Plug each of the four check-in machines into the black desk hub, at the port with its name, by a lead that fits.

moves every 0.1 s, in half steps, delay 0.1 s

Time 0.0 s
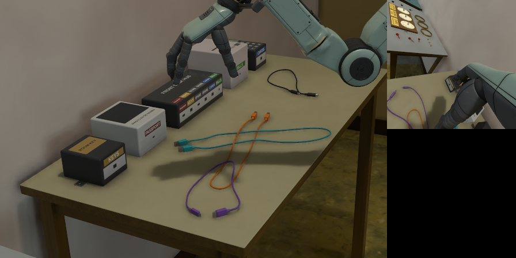C525 R501634607500600500401500485115t519487648i527625649m505626650r484626645e593635618

hold
Rm500498500
Ri497500500m500477498r500488501
Ri495500500m501448482r500451492
Ri493500499m502435455r502430465
Rm502453450r503440438
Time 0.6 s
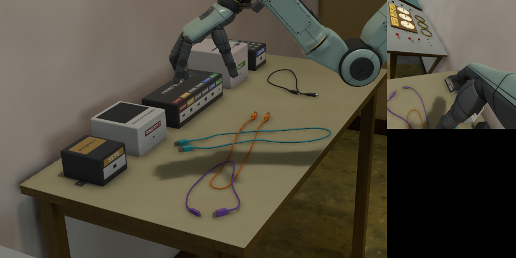C525 R501634607500600500401500485099t519487648i524624649m506586640r483592643e593635618

Rm502480464r504472445
Rr501494469
Rm500498492
Ri500501500m500499494
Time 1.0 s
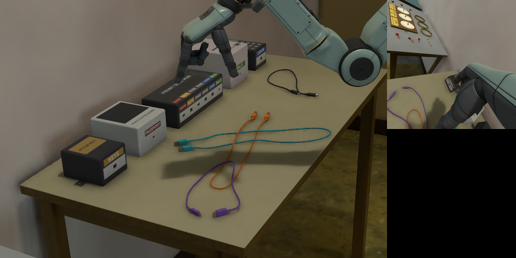C525 R501634607500600500401500486081t520487647i520621650m508553594r487548581e593635618

R506506515499500498500t500503501i500497500
R516518539497498497500t500507501i500494500
R525528564494496495500t500510501i500491500
R532536580494496493500t500511500i500490500
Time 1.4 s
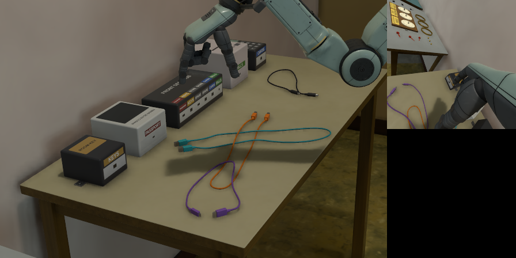C525 R505637615502600498401502484070t520494649i520614650m508552590r486548580e596638623

R534538590494498493500t500510500i500490500
R537538591494498493500t500510500i500489498
R537536591494496493500t500510500i500489492
R539538591494496493500t500510495i501490486
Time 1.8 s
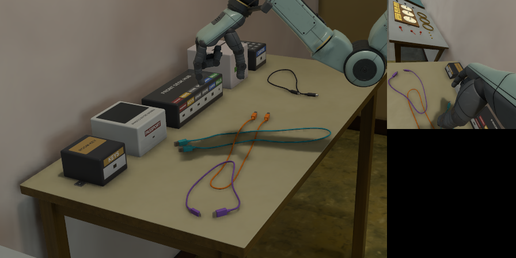C525 R513646635507600493402505481050t520507649i520599647m508552590r486548580e603642634

R539538593492498494500t500511488i501491483
R541538592493498496500t501510484i500497492
R545538589493498496500t501505489i501496494
R548538586493498496500t502505491
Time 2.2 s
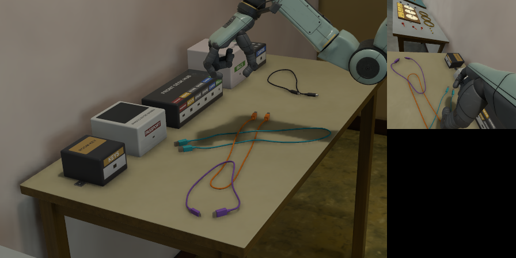C525 R522653652510599488402507479033t521519635i521591633m508552590r486548580e609644641

R550540586494498495500t500504498i500497499r500500499
R552540585494498495500t500511496i501492497m500500497r500500497
R551542583493498496500t500501498i500501500m500501500r501500500
R553542582493500498500t501499498i500502500m500500501r500500501
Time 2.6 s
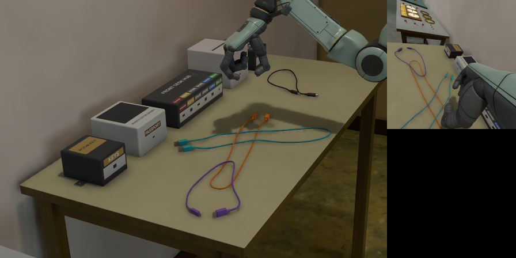C525 R533662671512598482403508477022t521527630i523585629m508552588r486548578e616645649

R555540582493500498500
R555540582493500498500
R555538582494500500500
R556536584494500500500
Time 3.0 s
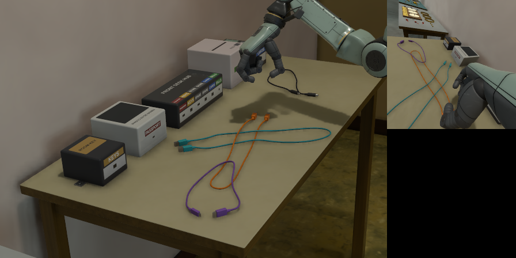C525 R548672691513596476403507476027t522524629i522589630m508552590r486548580e624645658

R556534584496500499500
R557530583496502499500
R560528585496502501500
R562526584496502501500
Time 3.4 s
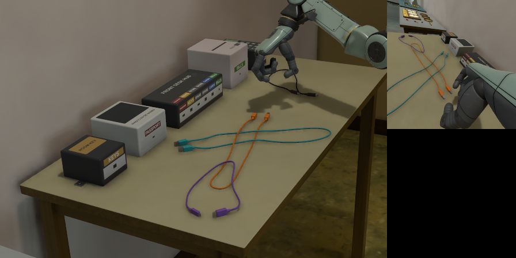C525 R559679708513595471403506477027t522524629i522589630m508552590r486548580e627643665

R563524582496502501500
R565524579497502503500
R565524575497504503500
R566526568497504503500
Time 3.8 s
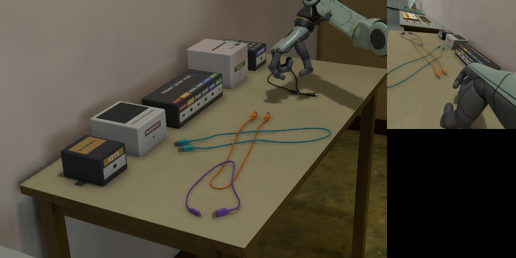C525 R574685725510594467402503478027t522524629i522589630m508552590r486548580e632638676

R558528556499502502500
R548530542499502502500
R533530528
R518528513
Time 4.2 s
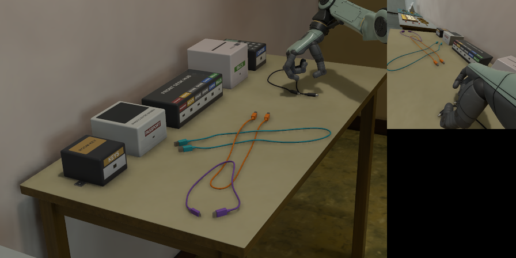C525 R586691737507593464402500481027t522524629i522589630m508552590r486548580e637633686

R508520506
hold
hold
R499500498
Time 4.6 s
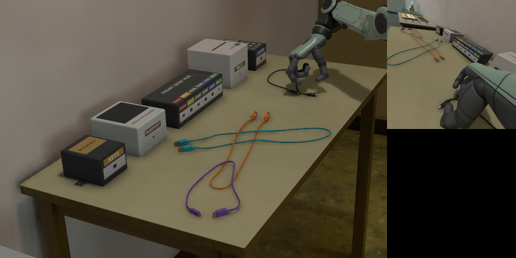C525 R587695738507593465402500481027t522524629i522589630m508552590r486548580e638631688

hold
hold
R504520493500502500500
R509540487
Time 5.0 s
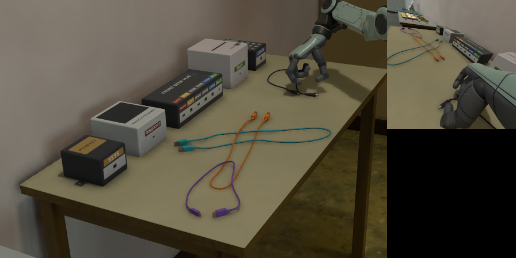C525 R587695738507593465402500481027t522524629i522589630m508552590r486548580e638632687

R507544490
R501534498
R498524501
R498514501
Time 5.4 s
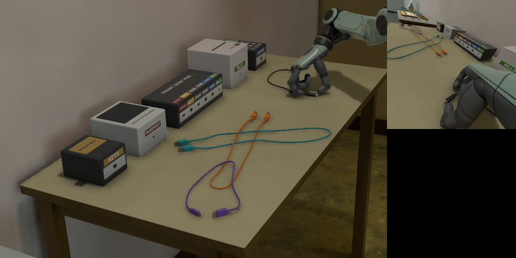C525 R588704736507593465402500481027t522524629i522589630m508552590r486548580e639632687

hold
hold
R501502498t500502500i500498500
R502504499t500505500i500495500
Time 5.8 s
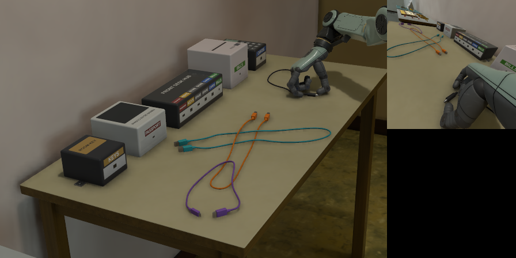C525 R588705736507593465402500481027t522524629i522589630m508552590r486548580e639632687

R500504500t500505500
Rt500504500i501495500
Rt500503500i501495500
Ri501495500
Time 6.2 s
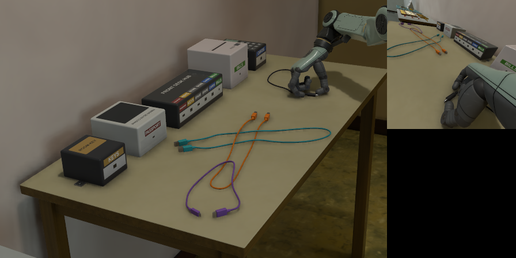C525 R588705736507593465402500481020t523528629i523583630m508552590r486548580e639632687

Rt499503500i500495500
Rt499503500i500495500
Rt499504500i500495500
Rt500504500i501495500
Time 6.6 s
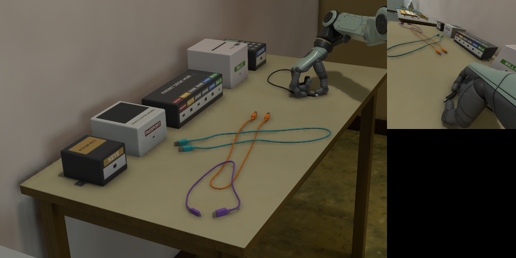C525 R588705736507593465402500481014t523531628i523577630m508552590r486548580e639632687

Rt500504500i501495500
Rt500502500i501495500
Rt500502499i500498499m500500499r500500499
Rt500506498i501495497m500500496r500500497
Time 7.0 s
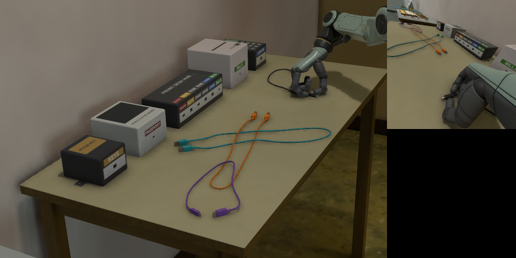C525 R588705736507593465402500481008t523535628i525571630m508552590r486548580e639632687

Rt500509497i501492496r500500496
Rm500500496
Rt500506499m500500496r500500496
Ri501496499m500500496
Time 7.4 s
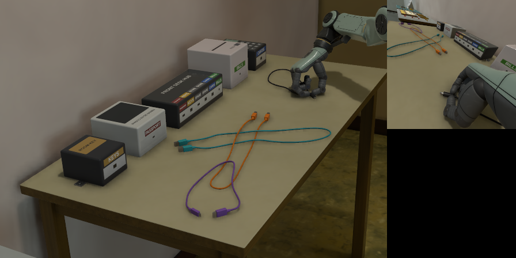C525 R588706736507593465402500481000t523541627i525566628m508552585r486548575e639632687

Rt500504500i501497500m500500496r500500497
Rt500504499i501496499m500500496r500501497
Rt500505499i500495499m500500496r500501497
Rt500505498i500494498m500500496r500501497
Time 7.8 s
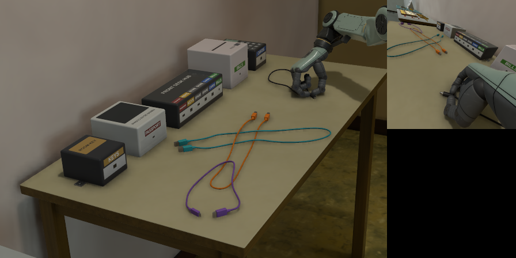C525 R588705736507593465402500481000t523541628i525566629m508552579r486549571e639632687

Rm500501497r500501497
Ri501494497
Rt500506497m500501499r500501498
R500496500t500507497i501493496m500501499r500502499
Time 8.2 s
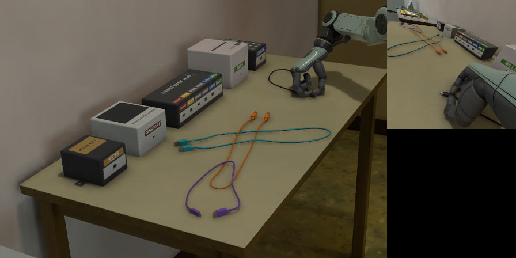C525 R588705736507593465402500481000t523541628i525566630m508553576r486550568e639632687

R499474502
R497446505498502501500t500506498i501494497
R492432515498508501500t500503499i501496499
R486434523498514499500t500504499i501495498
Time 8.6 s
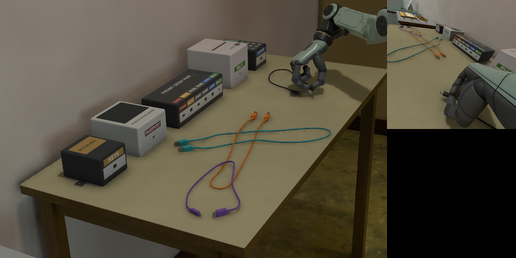C525 R588698737506593464401500483000t523542628i525566630m508554576r486552567e639633686

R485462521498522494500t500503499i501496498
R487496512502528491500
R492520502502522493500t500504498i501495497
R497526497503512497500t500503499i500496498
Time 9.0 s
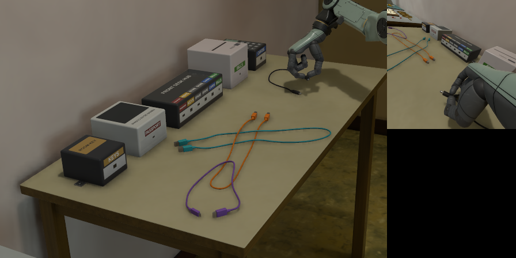C525 R585693741504593464400505501000t522542628i525566631m508554576r486552567e639635684

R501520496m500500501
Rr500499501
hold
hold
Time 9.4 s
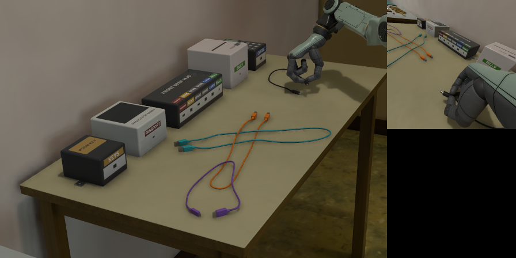C525 R585695740504593465400505503000t522541628i525566631m508554576r486551568e640636683

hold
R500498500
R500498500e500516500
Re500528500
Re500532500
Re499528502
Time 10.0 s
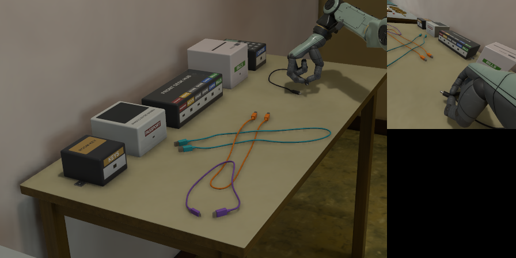C525 R585695740504593465400505503000t522541628i525566631m508554576r486551568e640639683

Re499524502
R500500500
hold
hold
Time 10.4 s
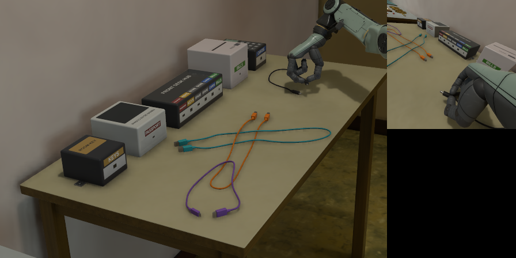C525 R585695740504594465400505503000t522541628i525566631m508554576r486551568e640644683

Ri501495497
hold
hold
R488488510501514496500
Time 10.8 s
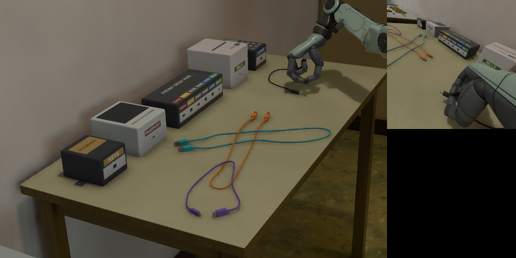C525 R585695740504593465400505503000t522541628i525566631m508554576r486551568e640644683

R477478521502530493500
R474478524502536493500
R475482520500536494500
R474486518500536494500t501504498i501494496r500501499
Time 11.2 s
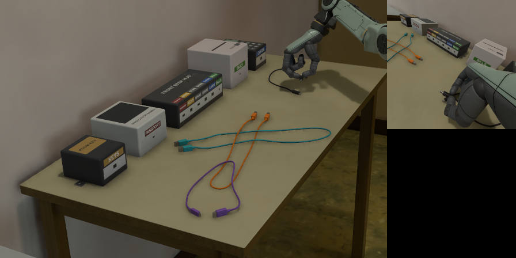C525 R581691744501594465403509521000t522541628i525566631m508554576r486551568e639644682

R476490517501536496500t501505498i501493496
R478494517501536496500t501506498i502492495m500500499
R478496517501536496500t501507498
R477498515503536495500t501508497i502491494
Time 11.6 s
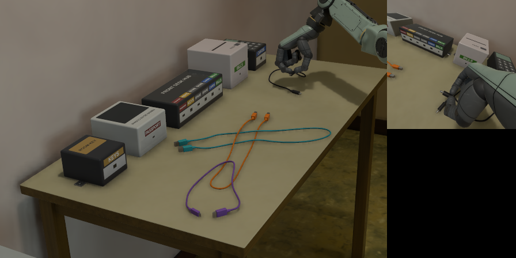C525 R575689748495594465413513547000t523541628i525565630m508554576r486552568e637646679

R478498517503536495500
R476496517503534497500
R474496518505534496500
R474496518505536496500
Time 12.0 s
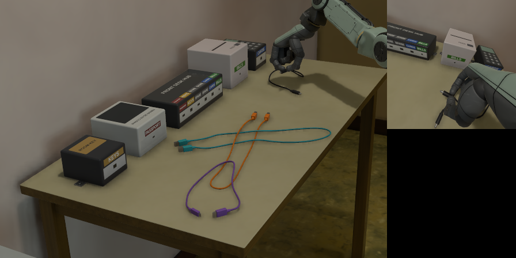C525 R570688752489594468430515569000t523542629i525565630m508554576r486552567e635648676

R472494519505536496500t501507497i502492495
R472492519507536496500t501508496i502491494
R472490519508536498500t501508497
R471492517508534498500
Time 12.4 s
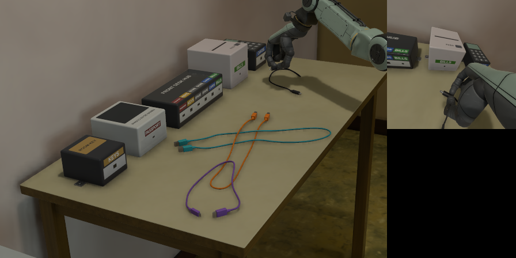C525 R563687757484596476452514587000t523542629i526565631m508554576r486552567e631648673

R473494516508534498500
R475496514508536500500
R476498509506536500500
R479500508504536501500
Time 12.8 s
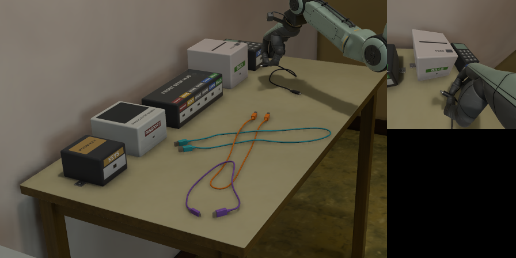C525 R557686761479597486478510597000t523542629i526565630m508554576r486552567e626648671

R481502507505536503500
R483506505505536503500
R487510504505536503500
R488514503505536503500
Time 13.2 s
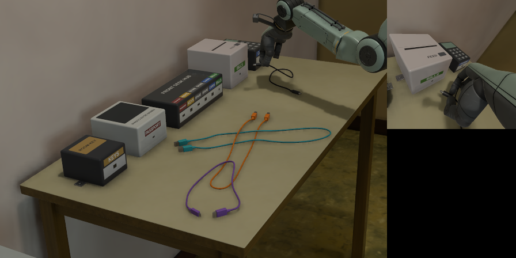C525 R553687764475597495505507600000t523542629i526565630m508554576r486552567e622647669

R490518501506536505500
R490520503506534505500
R487522506507534504500
R480526510507534504500
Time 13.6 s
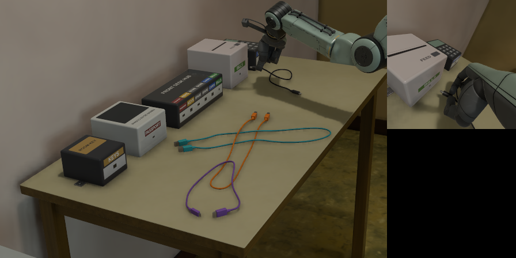C525 R550690765472596506532503595000t523542629i526565630m508554576r486552567e618646667

R474530512507530504500
R474526512505518503500
R478520509502508501500
R489508505
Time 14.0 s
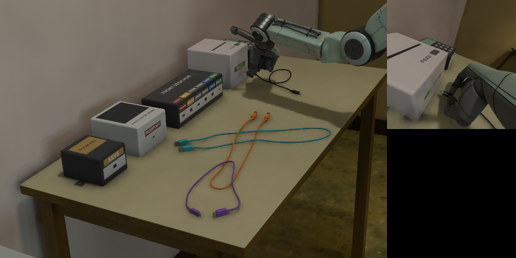C525 R545697768472594517551500586000t523542629i526565630m508554576r486552567e609639670

R498502501t501506498i501492495
Rt500503499i500495497
Ri500496497
R498500501499500498500m500500501
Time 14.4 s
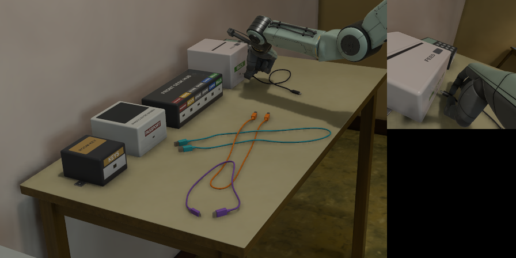C525 R544698769472594517552500585000t523541629i525565631m508554576r486552567e609639670

R495498506495498489500
R492496509489496482500r500499501
R493496506492498486500i501495497
R494498502t500504498i501494496
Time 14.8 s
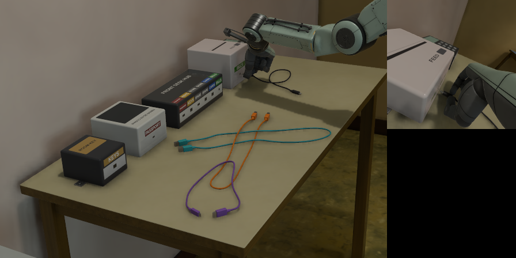C525 R543697770479597512551500586000t523541629i525566630m508554576r486551568e603631675

R494498502t500503499i501495497m500500499r500501499
R494498502
R495500504m501500500
R493500504m500500501r500499501
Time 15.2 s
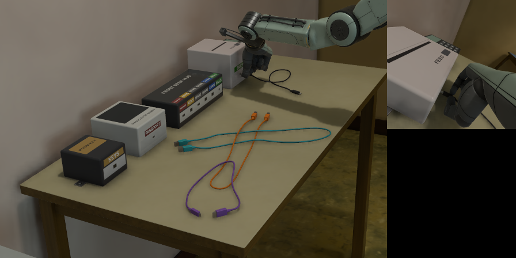C525 R542697770481597512551500586000t523541629i525565630m508554576r486552567e602629676

hold
Rt501504499
R496500501t502505498i501494496
Rt502506498i502493496m500500499r500501499
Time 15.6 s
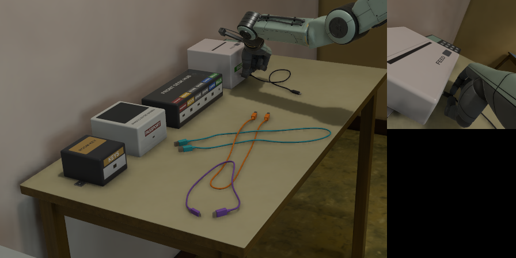C525 R541697771481597512551500586000t522541629i525565630m508554577r486551568e601628676

Rt502507497i502492495
Rt502509496i502490493
R494500502t503514493i503485490m500500501
R492498502t503515493
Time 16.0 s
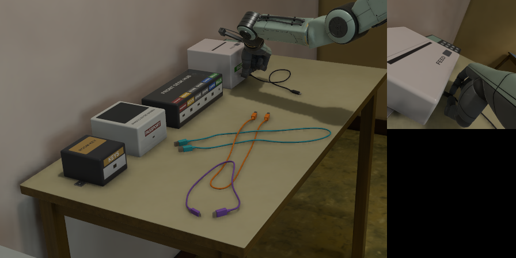C525 R541697771481597512551500586000t522541629i525565630m508554576r486552568e601628677

R490498503t503516493i503484490m501500500
R487498506m500500499e490490507
R487498506e490488507
R485496504
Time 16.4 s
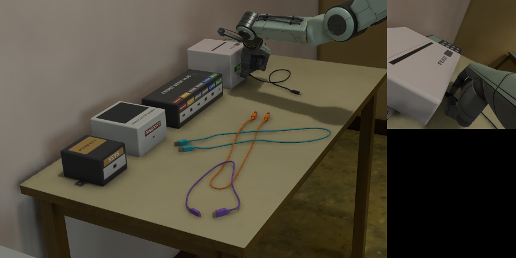C525 R541697771481597512551500586000t521542628i526565631m509554576r486552567e600626677

R483496505i502483488
R485496504
R490496503
R496496499
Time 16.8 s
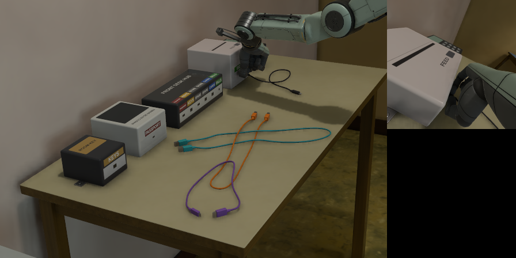C525 R540697772481598512551500586000t521543629i526566631m508554576r486552567e599624678

hold
hold
hold
R498498499t502507497i501491495
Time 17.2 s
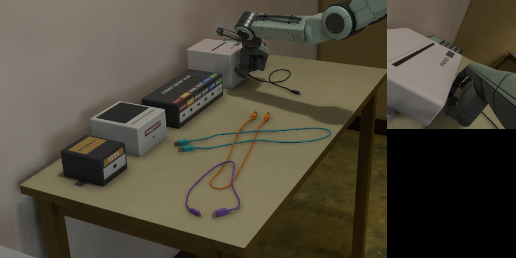C525 R540697771481597512551500586000t521543629i526566631m508554576r486552567e599625678

Rt499500500i500499500
R499498498t500499500i500501500
R499498498
R499496498t500499500i500501499
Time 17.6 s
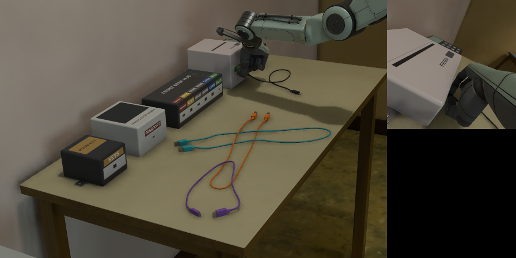C525 R540697771481597512551500586000t521542629i526567632m508554576r486552567e600626678

R499492498t500498500i500501500
R501486498t500495500i500505500m500500501r500500501
R503478497t500492501i498511499m500499506r500498505
R506472498t501490501i498512499m500498509r500499506
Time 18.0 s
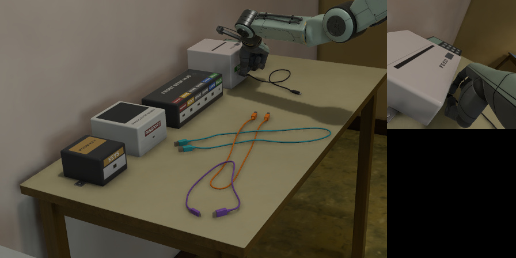C525 R540695771481597512551500586002t521540629i526569631m508554576r486552568e600627677

R508468498498498501500t501494500i498508499m500498509r500499506
R520468498494492500500t501498499i499503500m500500507r500499506
R535472500489484499500t500501499i499500500m500501505r500498505
R546486499485476500500r500498504
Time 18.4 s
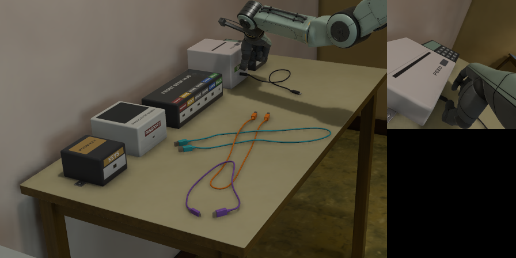C525 R542689770480598509548501588015t522531629i524580630m508552586r486550575e604631676

R548502499485470500500m500500502
R545508497485466500500
R540508495488466501500r500500501
R534506494490466503500
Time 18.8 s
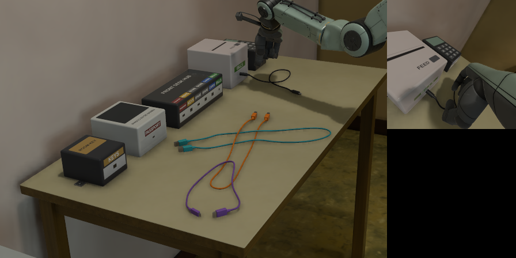C525 R553688769480598493525512596015t522533628i523580630m508552589r487548579e616640676

R530502495492464502500
R526500497495464504500
R522498496495466504500
R517496495494466502500
